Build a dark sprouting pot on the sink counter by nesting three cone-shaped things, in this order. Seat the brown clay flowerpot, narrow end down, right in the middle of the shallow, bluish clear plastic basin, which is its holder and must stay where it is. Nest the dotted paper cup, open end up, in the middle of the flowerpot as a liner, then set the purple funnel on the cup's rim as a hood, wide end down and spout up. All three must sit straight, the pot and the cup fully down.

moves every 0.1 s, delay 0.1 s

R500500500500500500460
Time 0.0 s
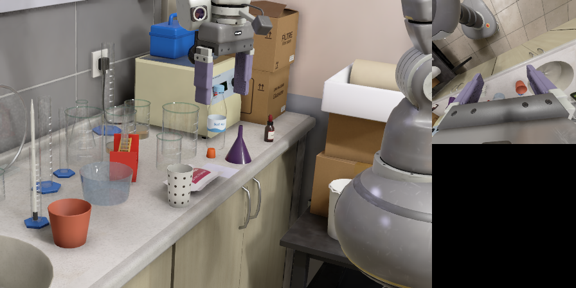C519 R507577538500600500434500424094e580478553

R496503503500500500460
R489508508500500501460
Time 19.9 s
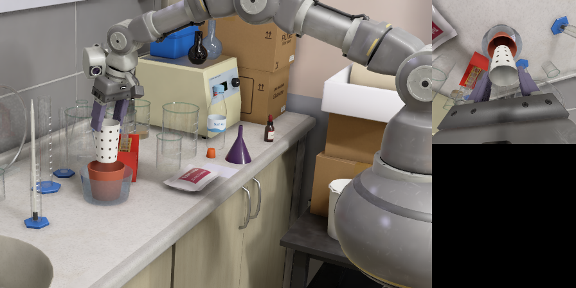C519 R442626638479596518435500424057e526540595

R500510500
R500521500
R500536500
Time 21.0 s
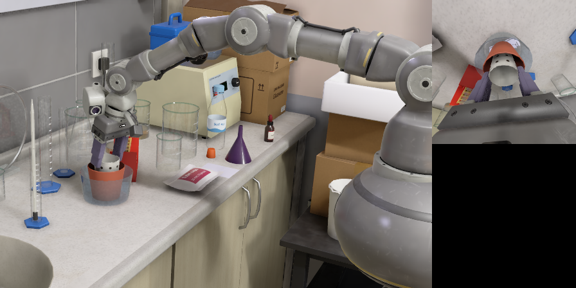C519 R442649639479596519435500424057e523556595

hold
R500500500500500500520
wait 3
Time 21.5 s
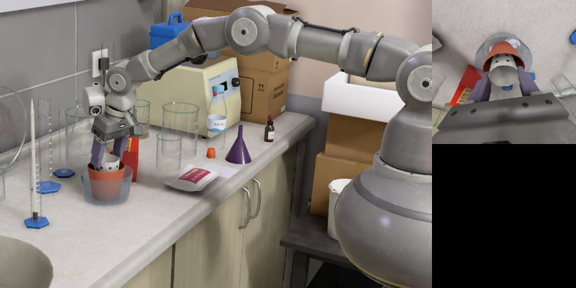C519 R442649639479596519435500424057e523556595

hold
hold
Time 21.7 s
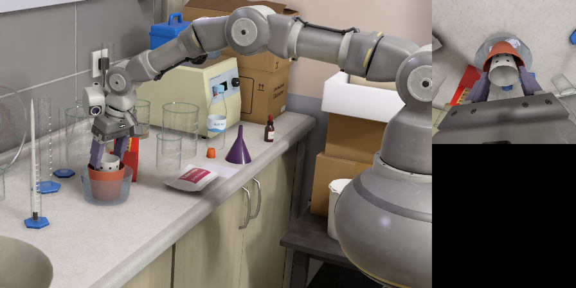C519 R442649639479596519435500424074e523556595

hold
hold
R500489500
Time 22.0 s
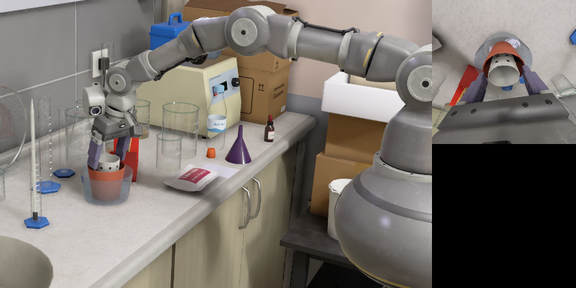C519 R442649639479596519435500424077e523556595

R503479502500500500460
R514471511500500500460
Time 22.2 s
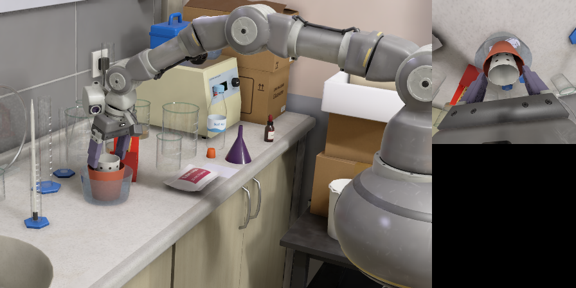C519 R442647639479596519435500424077e523556595

R529473522500500500460
R540479532499500500460
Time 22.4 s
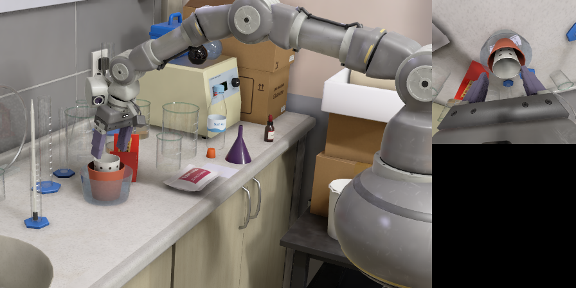C519 R445642641479596519435501424060e524550596

R546487537499500500479
R548494539
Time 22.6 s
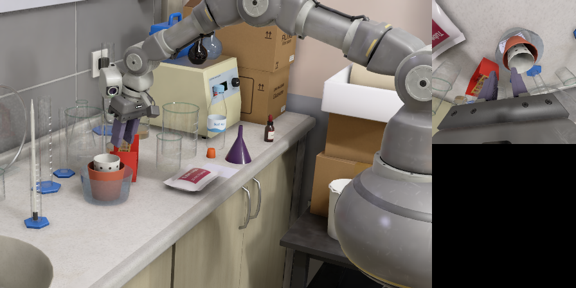C519 R453638647479596518435500424028e528542600

R548497540
R548499540
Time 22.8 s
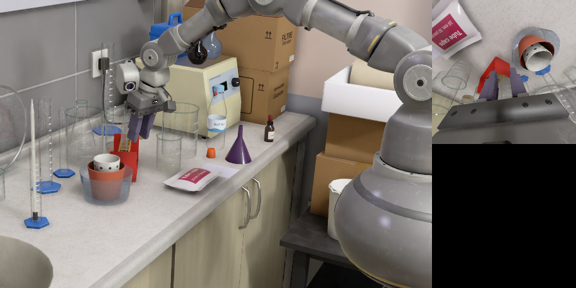C519 R462637655478596518435500424028e534537604

R548499541
R548500542
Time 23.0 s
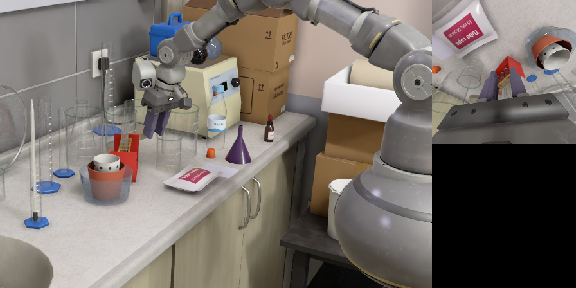C519 R471637662479596518435500424028e539534609

R546499543
R546500543
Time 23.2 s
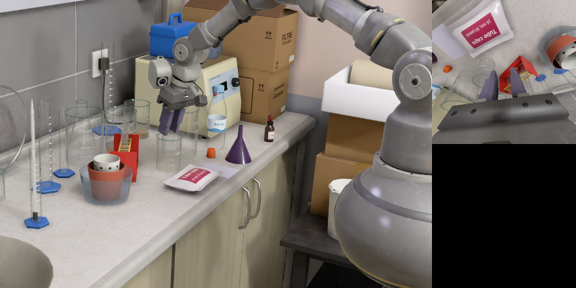C519 R480637670479596518435500424028e544532614

R545500543
R545500544
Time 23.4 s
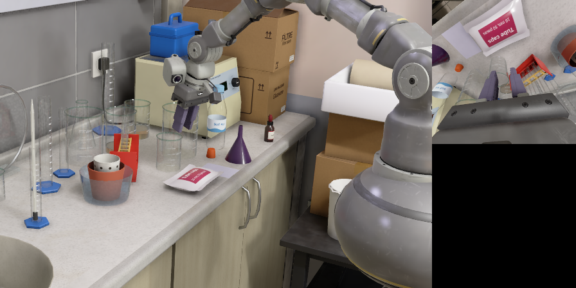C519 R488637678479596518435500424028e550532619

R544499545
R543499545
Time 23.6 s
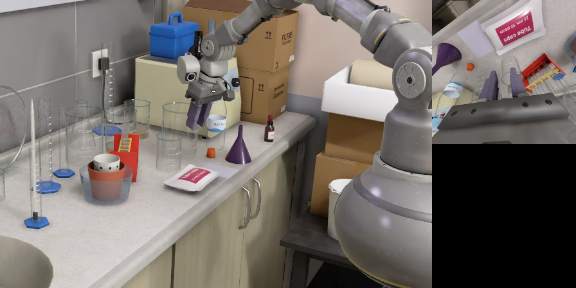C519 R499637689479596518435500424028e559533626

R543499545
R543500546
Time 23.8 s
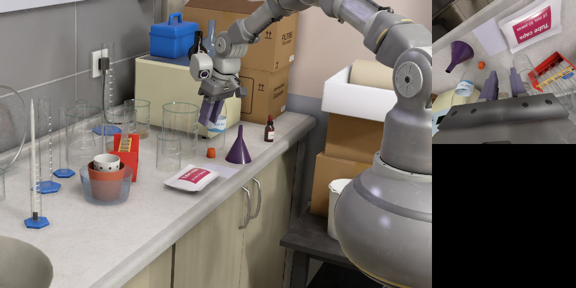C519 R505637695479596518435500424028e561534628

R542501546
R540503545
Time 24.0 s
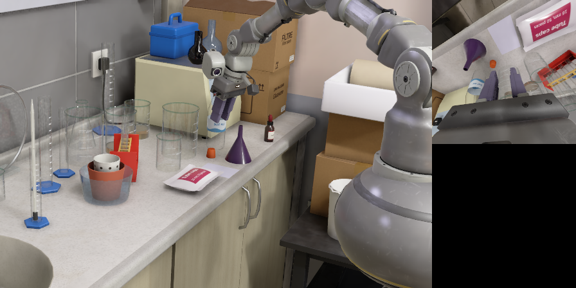C519 R515637706479596518435500424028e569540634

R536504541
R527505531
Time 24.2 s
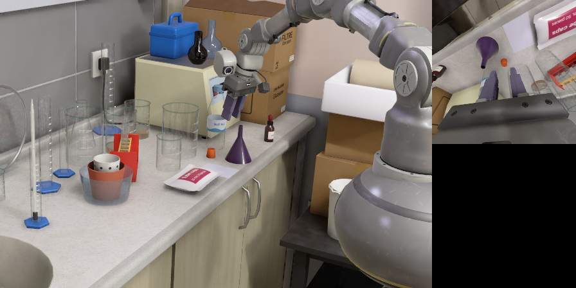C519 R521638712479596518435500424028e572542636

R518506521
R509504510
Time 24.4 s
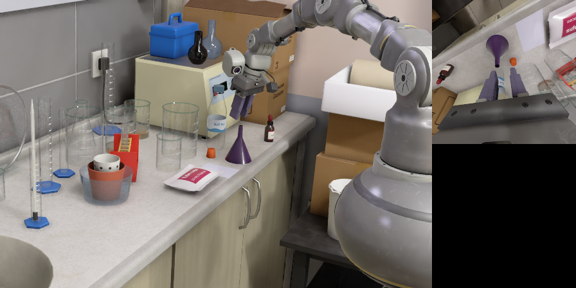C519 R526639718479596518435499424028e575547639

hold
hold
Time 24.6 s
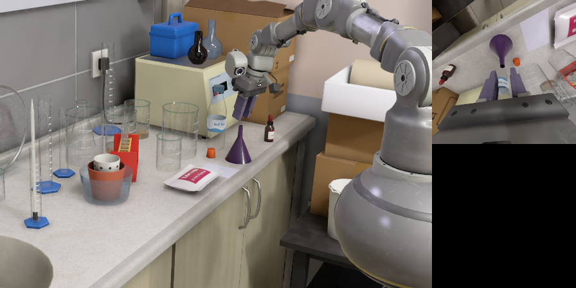C519 R527640719479596518435500424028e576550640

hold
hold
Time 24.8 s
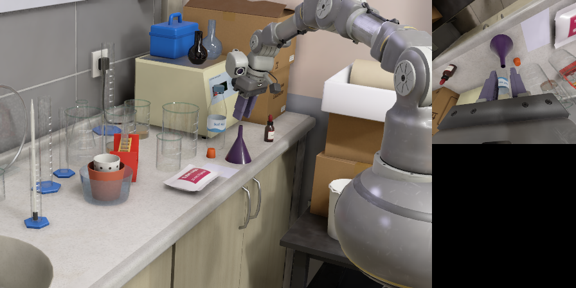C519 R528640719479596518435500424028e576550640

hold
R500507500
R500516501
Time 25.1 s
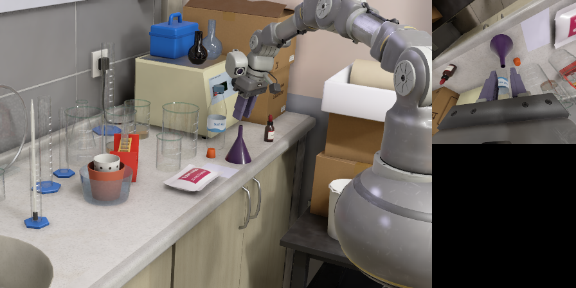C519 R528640719479596518435500424028e576551640

R500525501
R500529501
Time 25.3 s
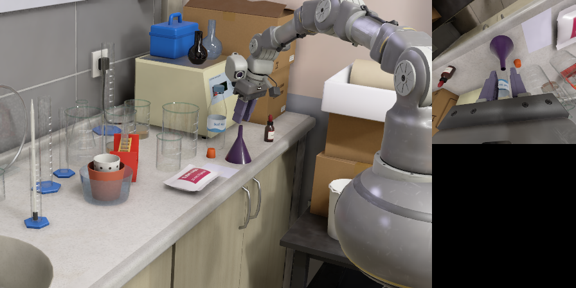C519 R527645720479596518435500424028e575554640

R501526499
R501519499
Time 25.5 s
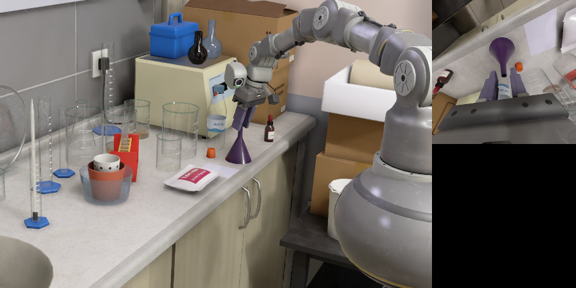C519 R527649720479596518435500424028e575557640

R501509500
hold
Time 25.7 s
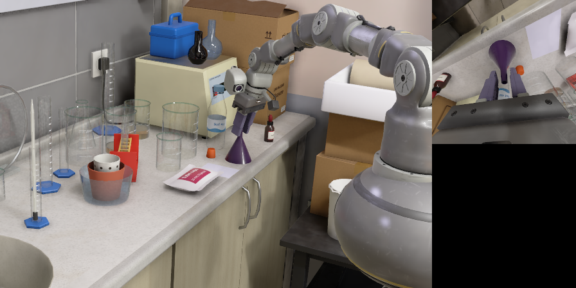C519 R528653720479596518435500424028e575560641

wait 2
R500499500500500500497
hold
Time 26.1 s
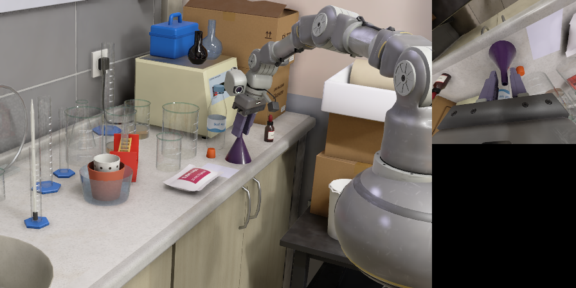C519 R528653720479596518435500424028e575561641

hold
R500500499500500500497
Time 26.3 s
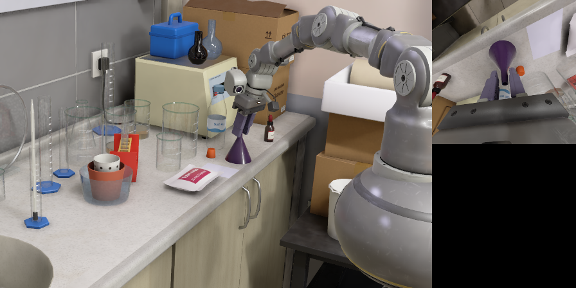C519 R528653720479596518435500424025e575561641

hold
R500499500500500500497
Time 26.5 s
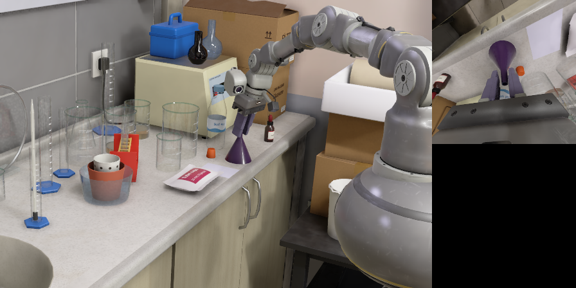C519 R528653720479596518435500424022e575561641

R500499500
R500500500500500500497
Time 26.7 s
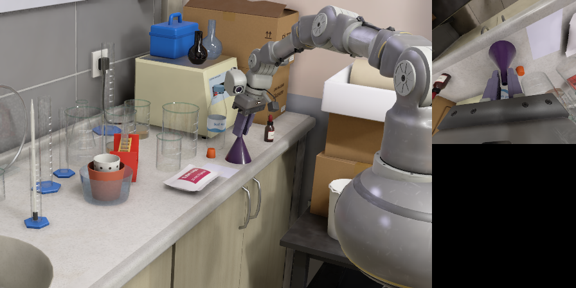C519 R528653720479596518435500424019e575561641

R500500499
R500500500500500500497
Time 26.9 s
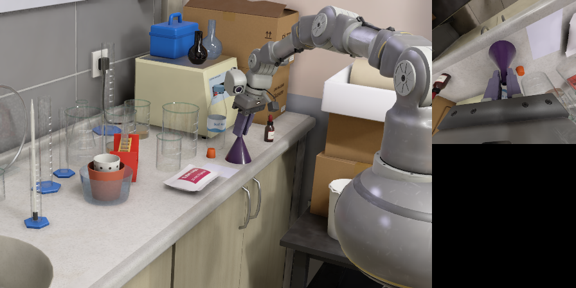C519 R528653720479596518435500424016e574561641

R500499500
R500499500500500500497
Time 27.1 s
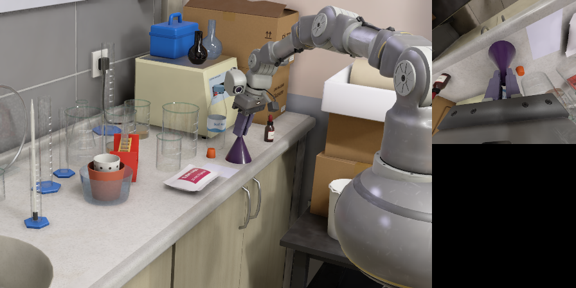C519 R528653720479596518435500424014e574561641

hold
hold
R500500499500500500496
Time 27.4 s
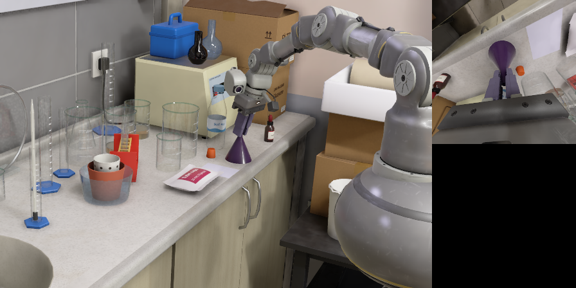C519 R528653720479596518435500424013e574561641

R501500499500500500508
hold
hold
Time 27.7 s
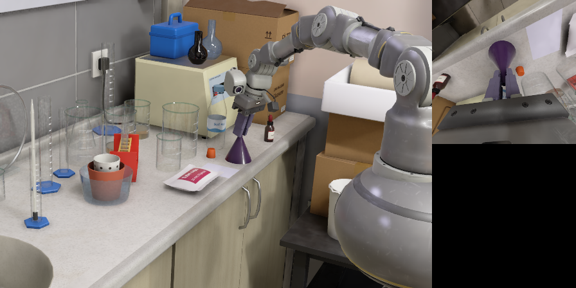C519 R528653719479596518435500424013e574561641

R500499500
hold
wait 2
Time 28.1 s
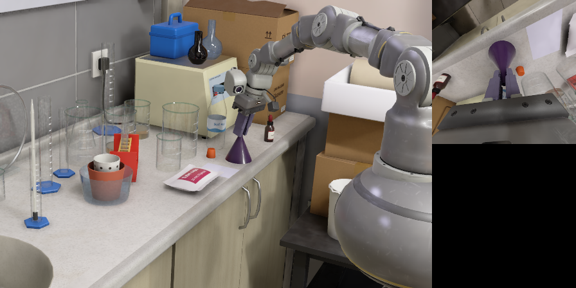C519 R528653720479596518435500424014e575561641

R500491500
R500480500
R499465499
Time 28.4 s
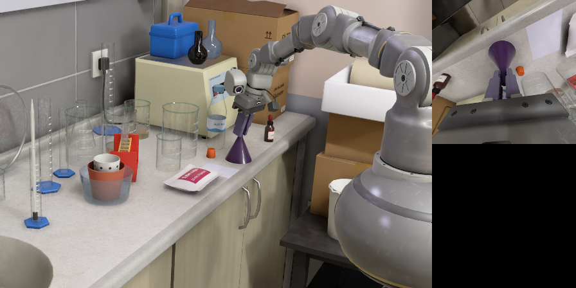C519 R528651720479596518435500424014e575558640

R497456496
R492449490
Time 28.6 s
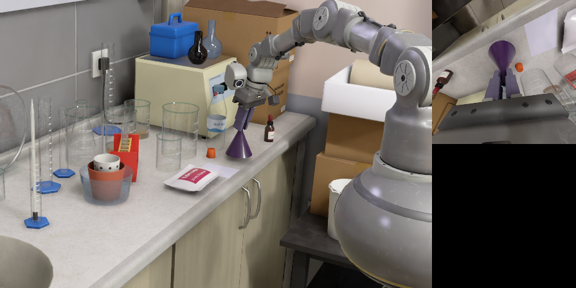C519 R527647720479596518435500424014e575555640

R486447483
R478452474e496455485
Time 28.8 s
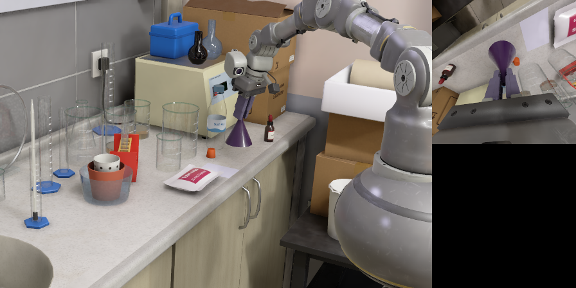C519 R526635718479596518435500424014e575543638

R471461467
R465474460
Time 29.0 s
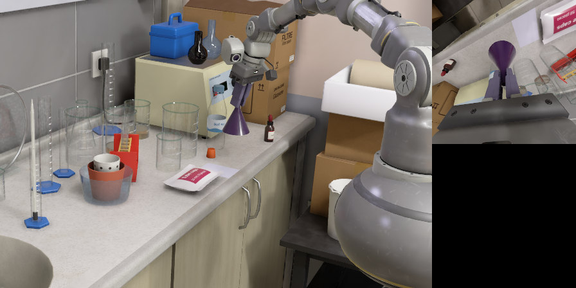C519 R523628714479596518435500424014e574538636

R462484457
R460493455
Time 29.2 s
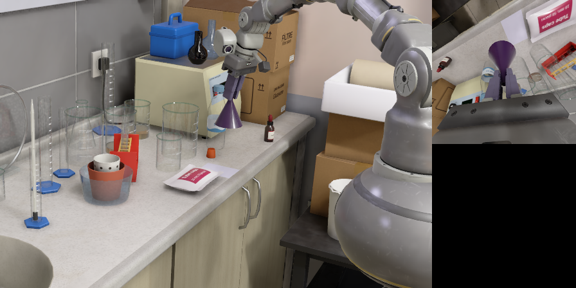C519 R516622707479596518435500424014e572531632

R459497455
R459499455
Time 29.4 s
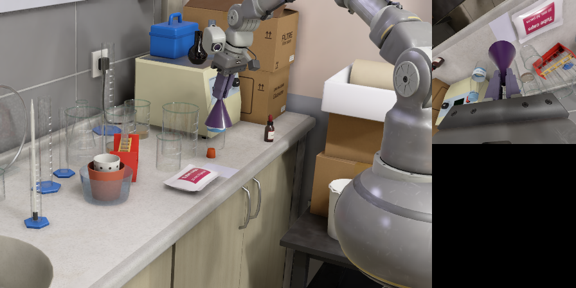C519 R507620697479596518435500424014e565526626

R458499455
R458499456
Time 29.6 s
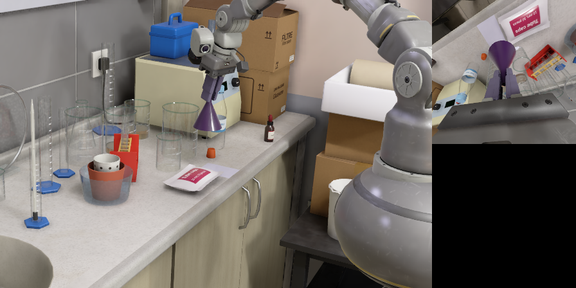C519 R499620689479596518435500424014e560523622

R457500457
R456500458
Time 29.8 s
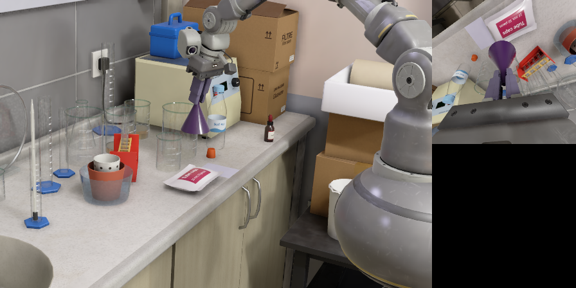C519 R493620682479596518435500424014e558523620

R456499458
R455499459
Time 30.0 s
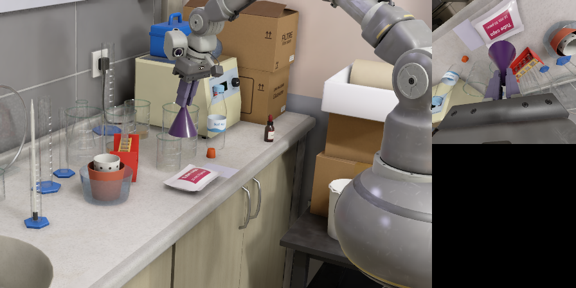C519 R484620674479596518435500424014e553523616

R455499459
R455500460
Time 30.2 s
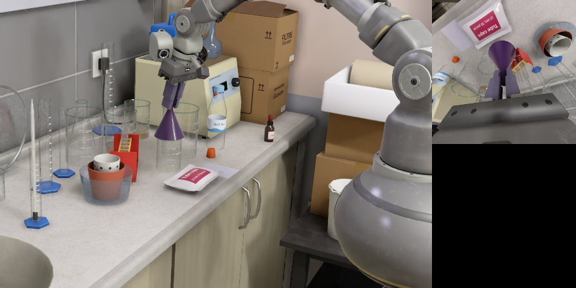C519 R476620667479596518435500424014e547523611

R454500460
R454500461
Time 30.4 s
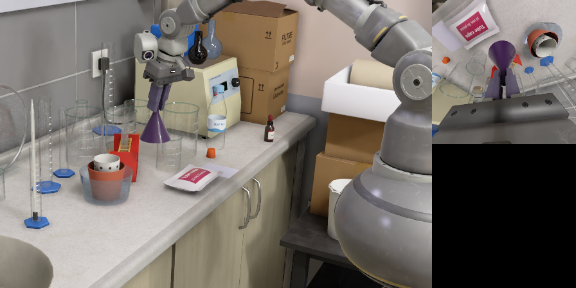C519 R465620657479596518435500424014e539527605

R454501462
R458502465
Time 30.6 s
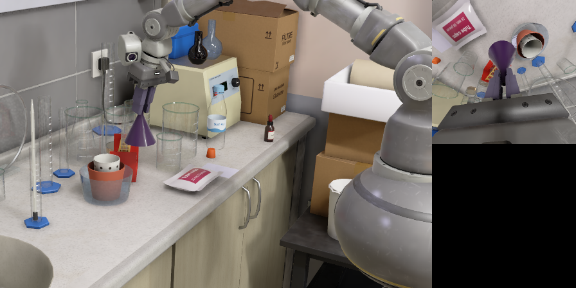C519 R456620650479596518435500424014e534530601

R463504469
R473505478
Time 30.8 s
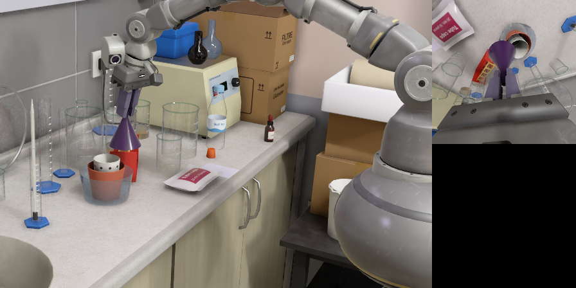C519 R450621645479596518435500424014e532533599

R483506486
R492503494
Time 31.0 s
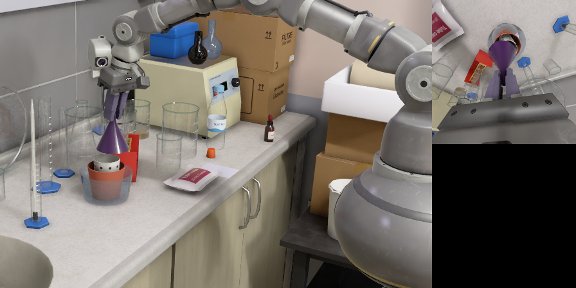C519 R443622640479596518435500424014e527538595

hold
hold
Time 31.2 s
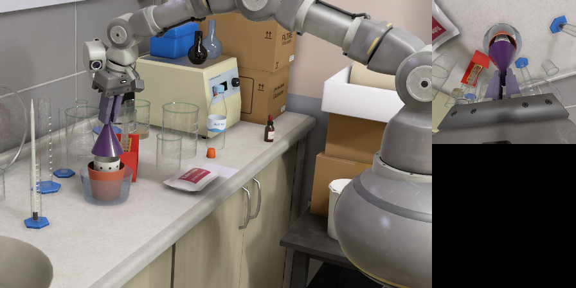C519 R442623639479596518435500424014e527539595

hold
R500506500
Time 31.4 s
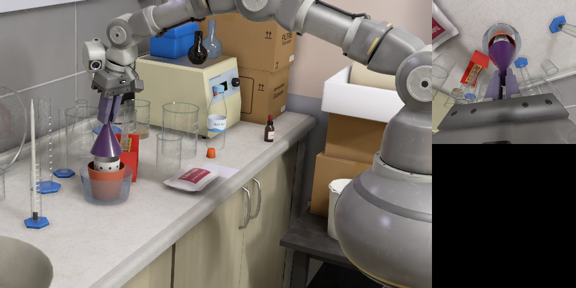C519 R442623639479596518435500424014e527539595

R500512500
R500516500
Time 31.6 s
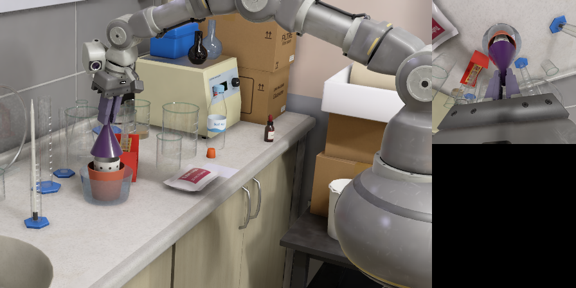C519 R442624639479596518435500424014e527539595

R501515500
R501512500
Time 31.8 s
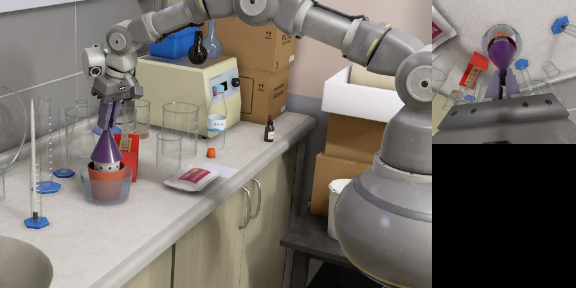C519 R442627639479596518435500424014e526541595

R501509500
hold
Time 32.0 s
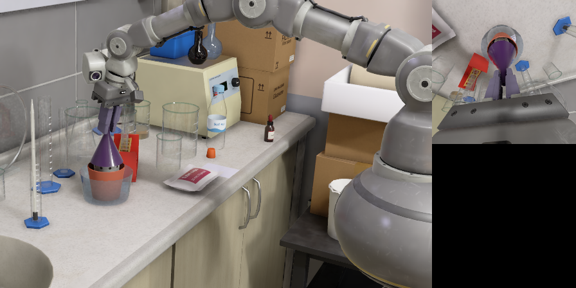C519 R442629639479596518435500424014e526543595

R500503499
hold
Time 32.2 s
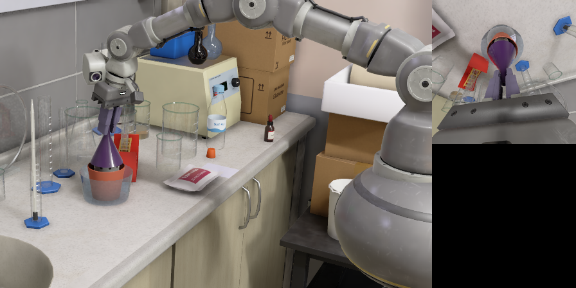C519 R442630639479596518435500424014e526543595

hold
R500500500500500500500
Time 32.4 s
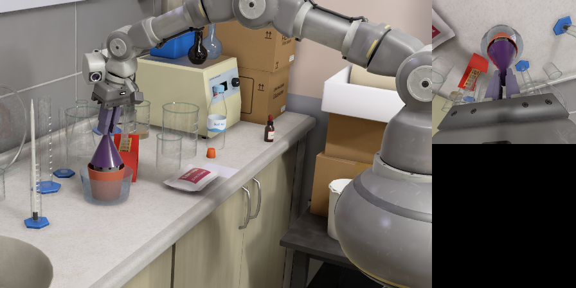C519 R442629639479596518435500424014e526543595

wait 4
R500499500
hold
hold
R500500500500500500522
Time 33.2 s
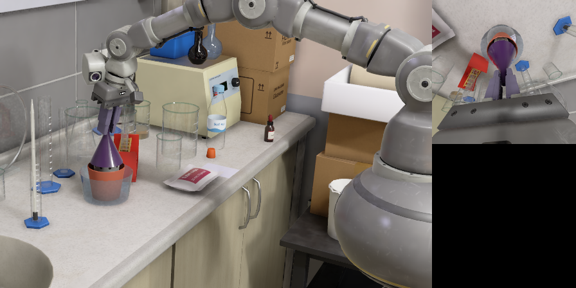C519 R441629639479596518435500424014e526543595

hold
hold
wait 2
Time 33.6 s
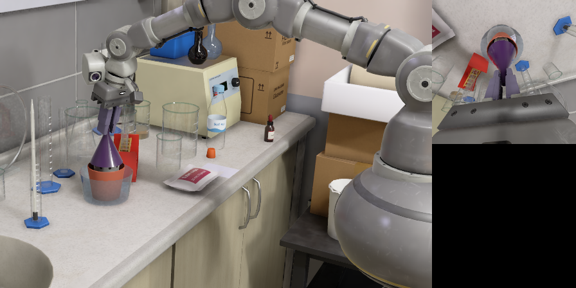C519 R441629639479596518435500424014e526543595

hold
hold
